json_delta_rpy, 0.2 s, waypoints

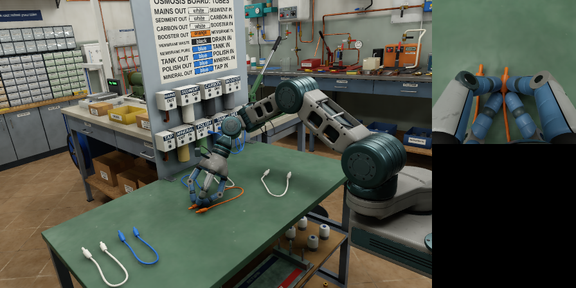R 575 336 22, 2 64 -77, 69 -57 -45, 13, tips 0 -17 158, 18 0 157, 0 15 156, -15 0 156. Base. Camera -134 903 538, 69 -64 -34, -70 -71 -8

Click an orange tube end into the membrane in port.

{"arm": {"position": {"x": 0.1, "y": -2.1, "z": -4.1}, "rotation": {"roll": -0.1, "pitch": 0.2, "yaw": -0.1}, "grip": 0.05, "thumb": {"thumb_x": 0.0, "thumb_y": 5.0, "thumb_z": 0.0}, "index": {"index_x": -5.0, "index_y": 0.0, "index_z": 0.0}, "middle": {"middle_x": 0.0, "middle_y": -2.0, "middle_z": 1.0}, "ring": {"ring_x": 2.0, "ring_y": 0.0, "ring_z": 1.0}}, "base": {"forward": 0.1, "left": 0.0, "turn_left": 0.0}}
